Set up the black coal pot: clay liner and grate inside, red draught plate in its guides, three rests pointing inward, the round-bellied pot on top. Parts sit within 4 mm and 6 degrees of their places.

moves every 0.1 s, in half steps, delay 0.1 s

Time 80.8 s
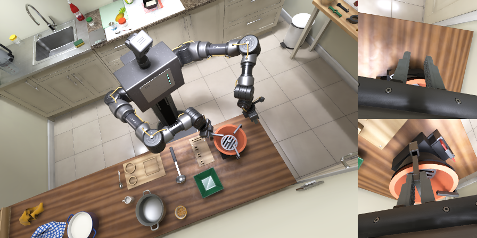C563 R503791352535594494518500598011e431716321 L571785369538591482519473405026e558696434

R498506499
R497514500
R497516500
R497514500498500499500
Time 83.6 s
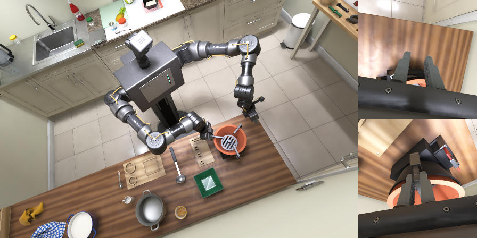C563 R502802352535593493519500598011e431724321 L571784369538591482519473406026e558696434

hold
R498494499
R488472499
R477448494498496499494e484458484
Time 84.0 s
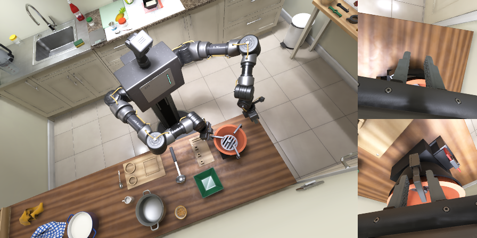C563 R502803352535594493519500598032e431724321 L571785369538591482519473405026e558696434

R471434465491478499500
R471434435483456500500
R476454416477440501500
R484474417473430500500
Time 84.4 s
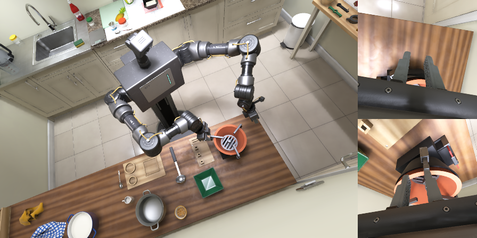C563 R497791346536593493505506600026e425715315 L571785369538591482519473406026e558696434

R489490423470426501500
R491494430467424501500e456474476
R493494434467424501500
R494494437466424500500
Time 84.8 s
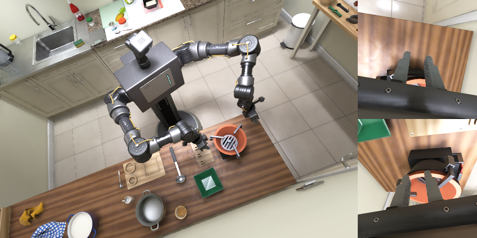C563 R495788330539592494458524587026e414710308 L571785369538591482519473405026e558696434

R494494437466426500500
R493496438466426500500 L494500495497498500500
R494494437466426500500 L474500474496490502500
R493496438464426499500e471480489 L449500448493478503500
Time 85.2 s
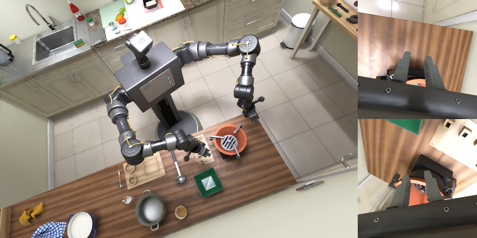C563 R493787318543590493422540548026e408707305 L571784369538591482519473406026e558696434

R492496435462428498500 L421498421488462503500
R492496433461428499500 L404498407485448504500e435500377
R493496428461428499500 L398500399481438506500e410492364
R491496427463428500500 L399500400478434504500e396486371
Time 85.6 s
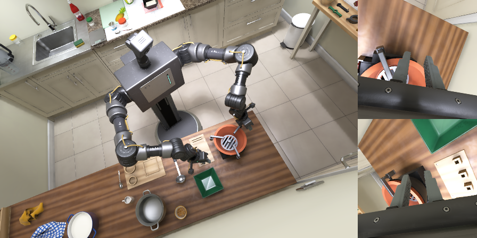C563 R492786305546588493411546493026e402703303 L557784355540590484541467415026e550696417

R490500421463430500500 L401500404476432502500e386492381
R491502420463436500500 L401498404476434502500e380504389
R492516435473454500500 L404502407479442502500e375510403
R496524458484474498500 L411510411482452502500e380524416
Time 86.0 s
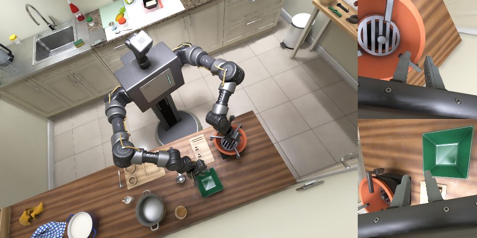C563 R491786290549587494427537443026e399702302 L537784336544589489574458448026e528695392

R497522480493488500500 L433522435487468501500
L461528462493484500500
L485522487497494500500
hold
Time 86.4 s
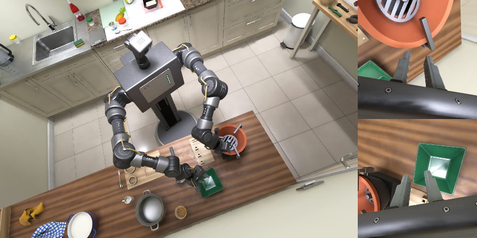C563 R490790283550586494435533432026e399704302 L523788322546589493584454472026e509701379

L502502501
R500500500
hold
hold
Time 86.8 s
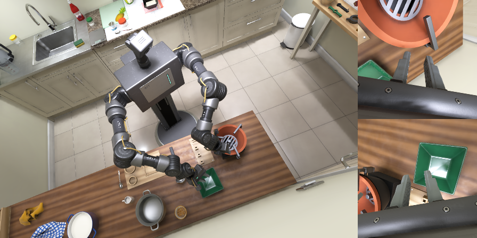C563 R490790284550586493435533432026e399704302 L523789321545589492585455473026e508702378

hold
hold
R502500501
hold
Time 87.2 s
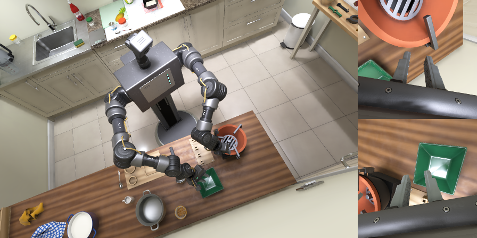C563 R490790284550586493435533432026e399704302 L523789321545589492585455472026e508702378

hold
hold
B500500498
B500500491
B500500480
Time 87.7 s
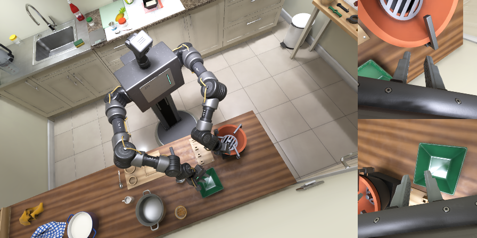C563 R490790284550586493435533432026e399704302 L523789321545589492585455472026e508702378

R496500499 B500500468
L494498498 B500500459
R494500498 L494498498 B500500450
B500500442
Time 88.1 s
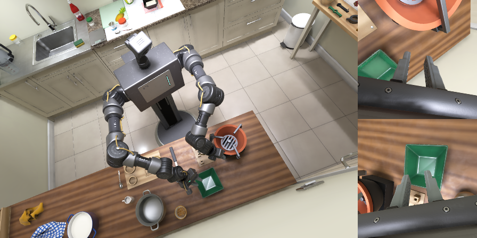C563 R476790277549586489429532438026e387704303 L512790312544589488582455465026e502702370

R497498500 B500500435
L498500499 B500500430
B500500425
R497500500500502500500 B500500421
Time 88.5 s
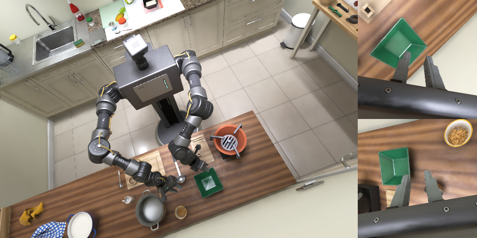C563 R444790267546586480419533452026e361704309 L486789294541589480574455451026e487702354

B500500419
L499498502 B500500419
B500500420
B500500423
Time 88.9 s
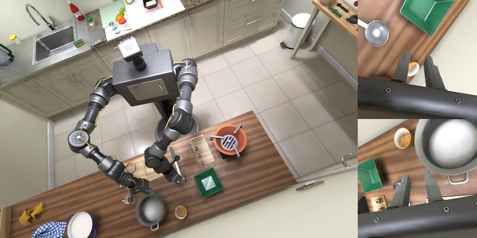C563 R401790264540586469409533474026e331704324 L449790280536589471560455434026e464702337

B500500426
B500500431
B500500438
R503498500 B500500445
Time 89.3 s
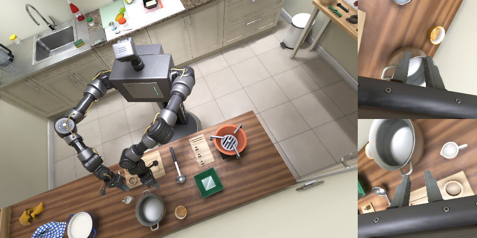C563 R362790270532586461406533494026e308704344 L412789275528589464544454423026e440702327

B500500455
R506500499 L504500501 B500500464
R506500499 B500500474
L506500499 B500500484
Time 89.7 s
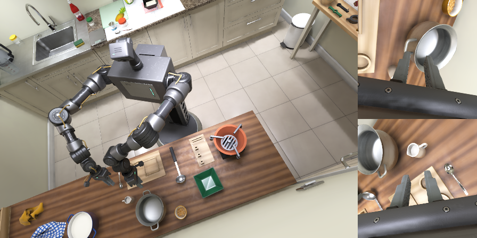C563 R339790278527586457406533508026e295704359 L388789276523589460533454417026e423702324

R504498498500498500500 L506500499 B500500493
hold
R503500500
hold
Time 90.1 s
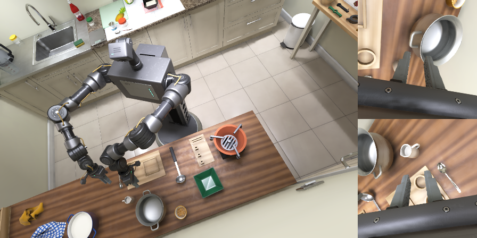C563 R334790280526586456406533510026e293704363 L384789277522589459530454416026e420702323

hold
R500504500 L500506500
R507522493500498500500 L506536499500498500500
R514542483500496500500 L512570497
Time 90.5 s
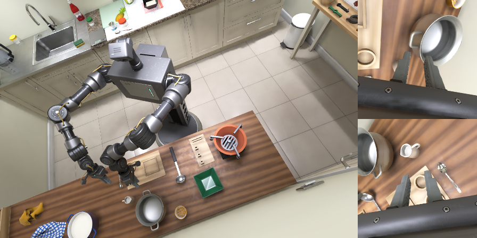C563 R334790280526586456406533510026e293704362 L384790277522589459530454416026e420702323

R515550479500496500500 L515582489500498500500
R514542481 L513568485
R507524490 L508540489
hold
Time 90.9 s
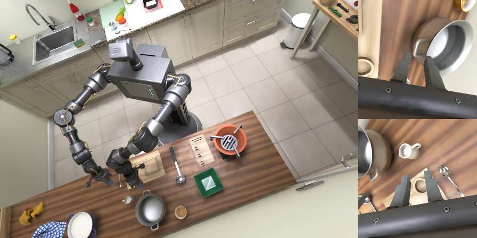C563 R337799276527586457406533507026e297711359 L387804275522589460531455417026e420712322

hold
hold
hold
L497520488
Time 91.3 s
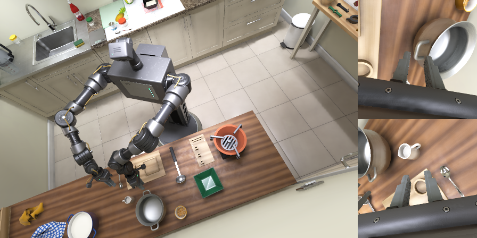C563 R337799276527586457406533507026e298712359 L387805275522589460531454417026e420714322

R501500498 L495540477
L499552474
L505548476
L508540481e503548500
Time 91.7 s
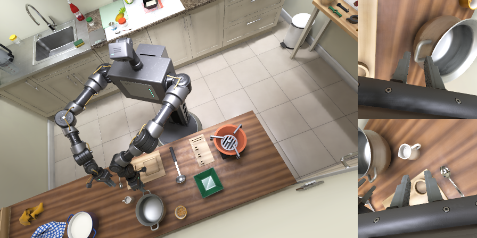C563 R338799276527586457406533507026e298712359 L387810271522589460531455417026e418720323

L508530486e507546497
L506518492500500500500
hold
hold
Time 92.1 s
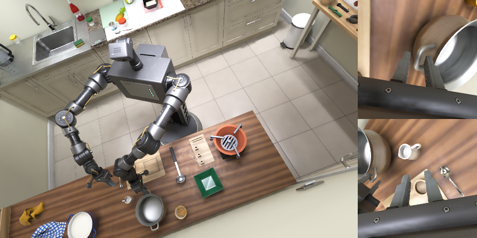C563 R338799276527586457406533507026e298712359 L388818268522589460531455416026e419728323

hold
hold
L495502496500494500500
L490502493500490500474
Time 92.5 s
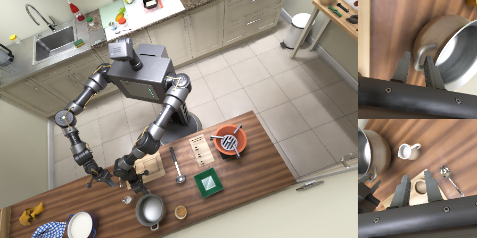C563 R338800276527586457406533507026e298712359 L388818268522589460531455416026e418728323

L490502497500490500500
L496498499
hold
hold
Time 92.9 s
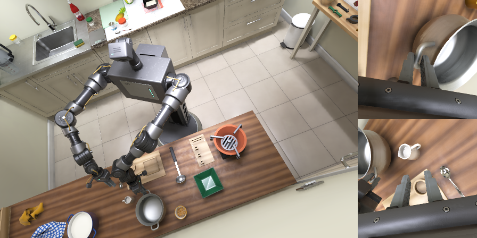C563 R337800276527586457406533507026e298712359 L387818267525589462536455418011e414731326

hold
L502500501498502499500
L503500512498508499500
L506500526500514500500
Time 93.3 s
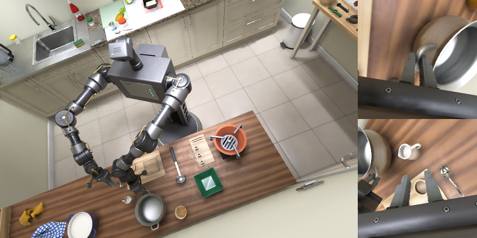C563 R338800276527586457406533507026e298712359 L386818267525589461536454418010e414731326

L513500547502524501500
L523500561503532500500
L534500566503538500500
L542500565503542500500e579464468
